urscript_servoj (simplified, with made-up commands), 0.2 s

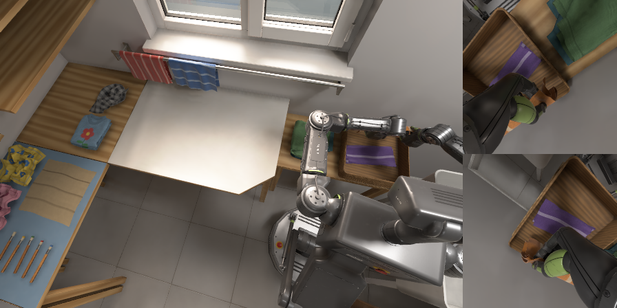R joints 87 35 -91 94 67 -72 -125, 607 -140 880, 88 13 -46, -46 -6 -89, 0, tips 13 35 125, 18 49 125, 2 48 126, -12 47 122, -27 49 109. L joints 87 15 -90 89 62 -86 -97, 577 43 882, 87 13 -47, 46 6 88, 0, tips 17 -44 121, 21 -59 125, 5 -55 124, -13 -53 122, -27 -54 109. Torso joints 331. Base. Camera -190 360 1887, 33 22 -92, 41 -91 -7
right: servoj([1.5263, 0.6051, -1.5852, 1.6335, 1.1752, -1.2578, -2.1877])
right: rq_move(255)
right: set_thumb([0.013, 0.035, 0.125])
right: set_index([0.018, 0.049, 0.125])
right: set_middle([0.002, 0.048, 0.126])
right: set_ring([-0.012, 0.047, 0.122])
right: set_little([-0.027, 0.049, 0.109])
left: servoj([1.5114, 0.2682, -1.5627, 1.5459, 1.0754, -1.5043, -1.7009])
left: rq_move(255)
left: set_thumb([0.017, -0.044, 0.121])
left: set_index([0.021, -0.059, 0.125])
left: set_middle([0.005, -0.055, 0.124])
left: set_ring([-0.013, -0.053, 0.122])
left: set_little([-0.027, -0.054, 0.109])
set_torso([0.331])
set_base([0.000, 0.000, 0.0000])

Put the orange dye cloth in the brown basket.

right: servoj([1.5010, 0.5758, -1.5871, 1.5318, 1.1960, -1.2210, -2.2742])
right: set_thumb([0.018, 0.066, 0.113])
right: set_index([0.020, 0.034, 0.119])
right: set_middle([0.005, 0.039, 0.122])
right: set_little([-0.028, 0.050, 0.109])
left: servoj([1.4843, 0.2372, -1.5663, 1.4522, 1.0723, -1.4664, -1.7331])
left: rq_move(254)
left: set_thumb([0.018, -0.059, 0.114])
left: set_index([0.020, -0.046, 0.121])
left: set_middle([0.005, -0.050, 0.122])
left: set_little([-0.027, -0.055, 0.109])
